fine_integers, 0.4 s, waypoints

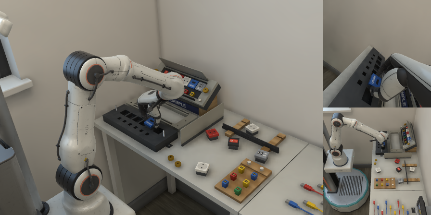R 531 177 69, 12 12 -98, 0 99 12, 22, tips 21 37 177, 21 97 178, 9 64 89, -15 61 79, -31 59 72. Base. Camera -303 -835 929, 57 64 -52, 71 -70 -8
53146,17711,6853,161,30133,1877,2191,2073,3735,17666,2137,9738,17813,900,6375,8878,-1460,6101,7941,-3116,5906,7208,0,0,0

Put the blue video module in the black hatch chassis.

53385,17969,5880,56,31400,13,625,2253,6030,17070,2450,7437,17213,900,6401,8958,-1496,6148,7904,-3048,5898,7207,0,-1,-1
